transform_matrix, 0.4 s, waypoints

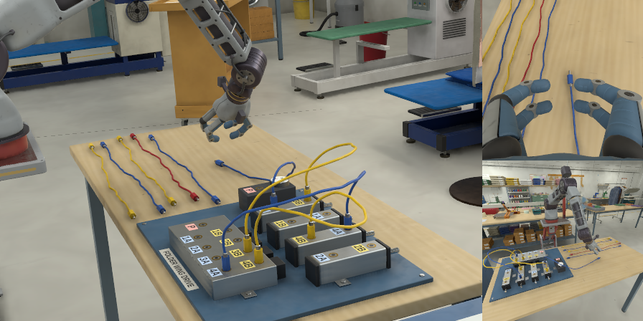R 763 237 94, -15 59 -79, 98 18 -5, 32, tips 18 -24 131, 18 24 130, -18 24 131, -18 -24 130. Base. Camera 151 -1615 661, 32 89 -31, 93 -36 -7
matrix: -0.107 0.983 -0.149 0.763 0.785 0.175 0.594 0.237 0.610 -0.054 -0.791 0.094; gripper: 0.032; thumb: 0.018 -0.024 0.131; index: 0.018 0.024 0.130; middle: -0.018 0.024 0.131; ring: -0.018 -0.024 0.130
base: 0.000 0.000 0.000

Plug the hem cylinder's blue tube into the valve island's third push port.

matrix: -0.100 0.987 -0.123 0.775 0.675 0.158 0.720 0.270 0.731 -0.011 -0.683 0.036; ring: -0.018 -0.025 0.131
